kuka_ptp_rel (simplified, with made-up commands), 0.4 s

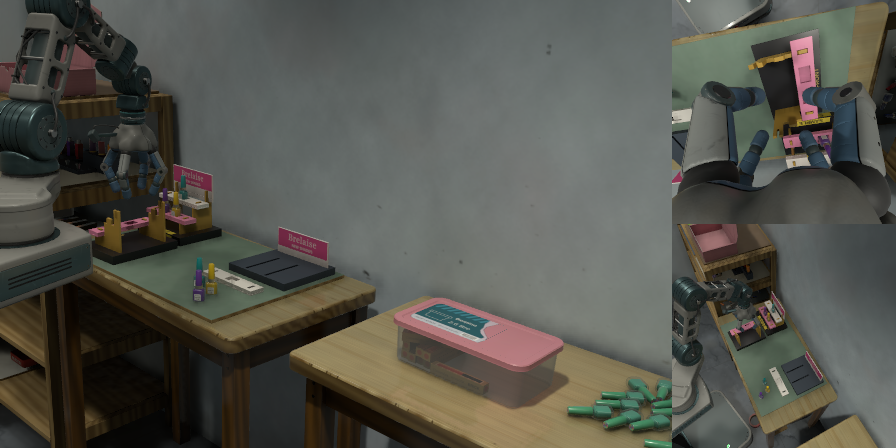R joints -38 31 16 117 -1 46 -14, 531 147 175, 1 1 -100, 93 36 1, 72, tips 0 -45 157, 46 0 157, 0 46 157, -46 0 157. Torso joints 584. Camera -843 -1136 635, 85 45 -28, 48 -88 4

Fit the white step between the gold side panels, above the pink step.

PTP_REL {A1 5.48, A2 7.48, A3 -0.34, A4 6.00, A5 0.28, A6 -5.28, A7 8.98}
GRIP(72.4)
